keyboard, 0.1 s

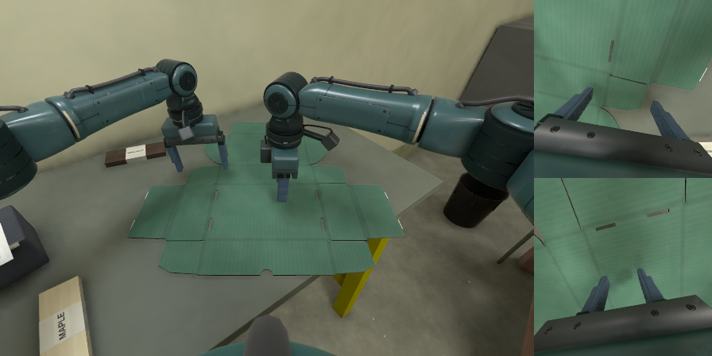R 32 389 406, 0 100 0, 0 0 -100, 50. L -156 390 484, 7 100 -1, -100 7 0, 101. Base. Head 0 42. Camera 428, 0 67 74, 100 0 0

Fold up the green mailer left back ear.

R> f10 L> d1 f7
